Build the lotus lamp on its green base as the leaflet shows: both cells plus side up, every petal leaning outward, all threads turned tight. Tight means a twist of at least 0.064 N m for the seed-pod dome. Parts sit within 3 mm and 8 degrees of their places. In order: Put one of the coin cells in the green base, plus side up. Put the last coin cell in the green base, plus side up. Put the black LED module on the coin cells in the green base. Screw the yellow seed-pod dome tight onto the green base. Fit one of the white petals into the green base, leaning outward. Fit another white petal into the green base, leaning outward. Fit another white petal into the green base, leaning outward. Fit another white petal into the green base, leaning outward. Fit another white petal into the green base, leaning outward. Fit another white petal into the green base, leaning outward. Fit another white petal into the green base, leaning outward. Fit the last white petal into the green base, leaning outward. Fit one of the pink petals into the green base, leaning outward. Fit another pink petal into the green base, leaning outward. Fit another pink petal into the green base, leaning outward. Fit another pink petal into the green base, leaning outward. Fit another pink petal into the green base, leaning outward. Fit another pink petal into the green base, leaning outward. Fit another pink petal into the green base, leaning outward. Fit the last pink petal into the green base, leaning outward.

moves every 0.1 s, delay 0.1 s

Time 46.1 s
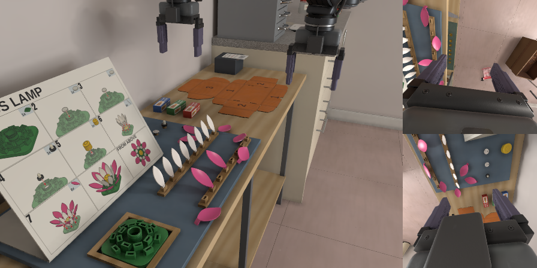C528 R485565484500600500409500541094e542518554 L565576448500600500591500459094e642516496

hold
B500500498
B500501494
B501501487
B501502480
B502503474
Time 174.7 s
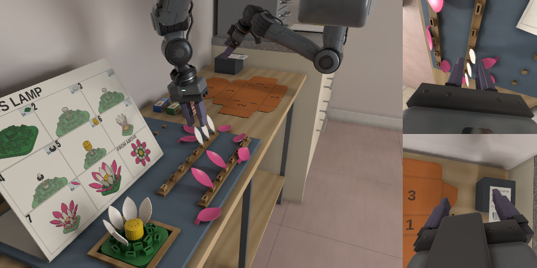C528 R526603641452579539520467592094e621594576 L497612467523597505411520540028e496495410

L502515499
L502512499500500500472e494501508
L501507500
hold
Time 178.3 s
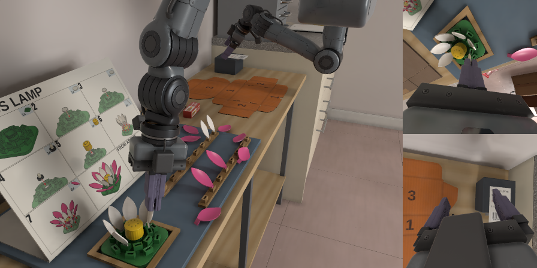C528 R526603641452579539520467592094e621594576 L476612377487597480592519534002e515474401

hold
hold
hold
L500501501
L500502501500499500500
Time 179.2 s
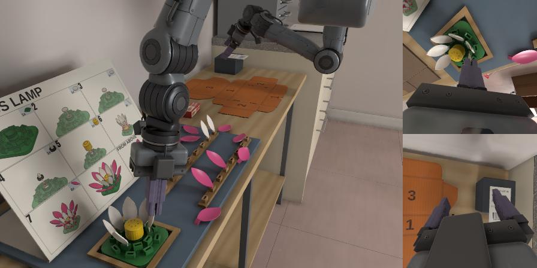C528 R526603641452579539520467592094e621594576 L476614377487597480592519534002e514477400

L500505501
L500504500
hold
L500501500
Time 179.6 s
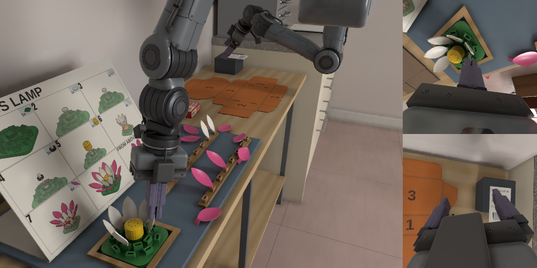C528 R526603641452579539520467592094e621594576 L476616377487597480592519534002e514479399

hold
hold
L500501500500500500526
hold
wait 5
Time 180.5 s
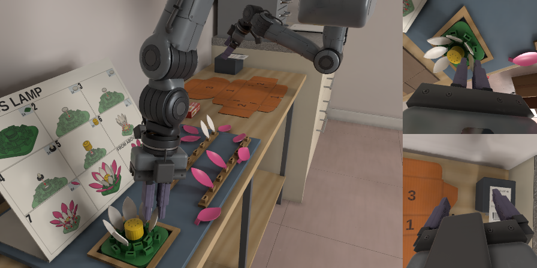C528 R526603641452579539520467592094e621594576 L476616377487597480592519534023e514479399

hold
L501498500
L502491501
L503485503500500500495
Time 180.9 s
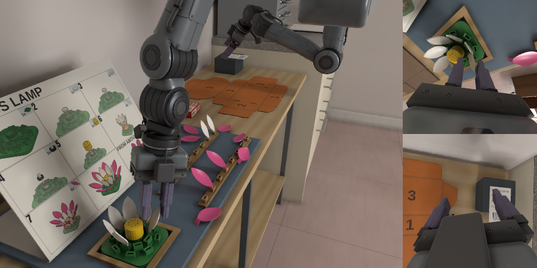C528 R526603641452579539520467592094e621594576 L476616377487597480592519534028e514479399

L504485507501501499500
L505488514502503498500
L507492525502507497500
L508497536503510495500
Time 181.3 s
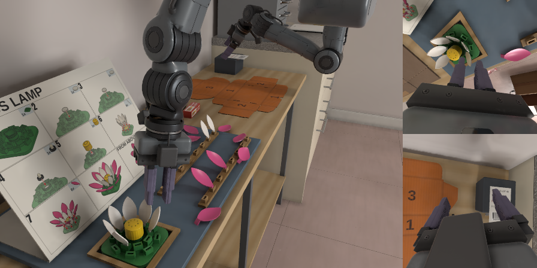C528 R526603641452579539520467592094e621594576 L478610382488598482593517531023e515472402

L510500545504512494500
L511502550505513493500e492497509
L511503551504513493500
L511503551503512493500
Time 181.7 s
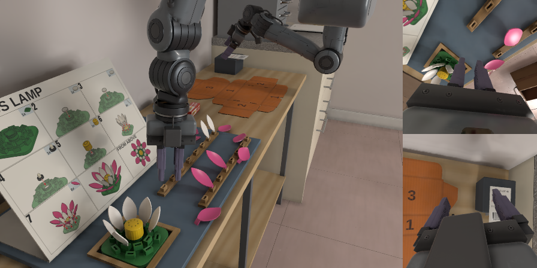C528 R526603641452579539520467592094e621594576 L483610402495599490599507514023e513469405

L511502551503511493500
L511502551502510493500
L511501550502510494500
L511500550502510495500
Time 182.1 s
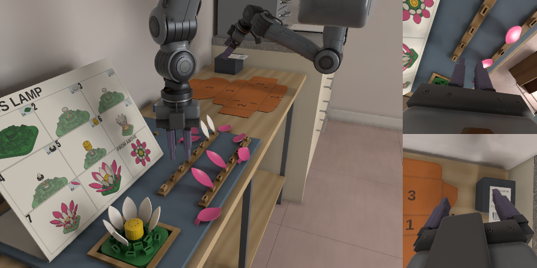C528 R526603641452579539520467592094e621594576 L487611424503600493600496497023e509472408

L510500550501509495500e482513510
L510500551501508494500e477513516
L510499551501508494500e475512522
L510498550501509495500e474508530
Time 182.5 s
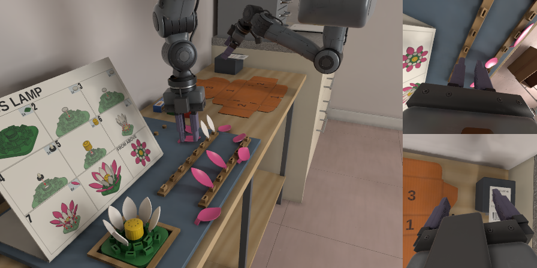C528 R526603641452579539520466592094e621594576 L492611446511599494598488484023e501477412

L510499550501510495500
L510500549501510494500
L511502544500510494500
L511503536500509495500
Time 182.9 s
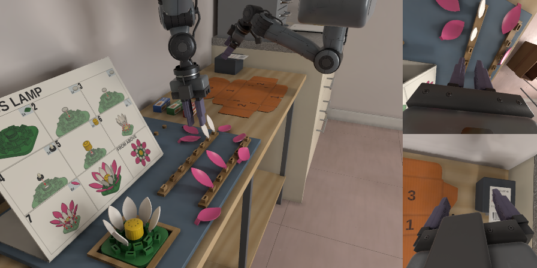C528 R526603641452579539520466592094e621594576 L497610468518598492593481469023e489480428

L508503526500507496500
L505502516501504497500
L503500508501502498500
hold
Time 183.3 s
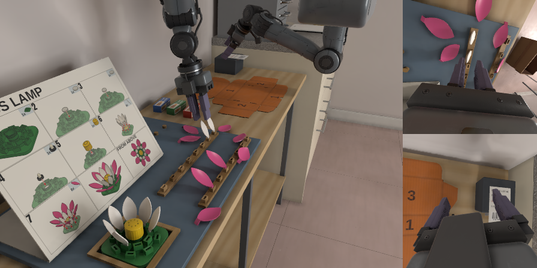C528 R526603641452579539520466592094e621594576 L500612477522597490589476461023e483481442

L499500500
hold
hold
L500501500
L501507499
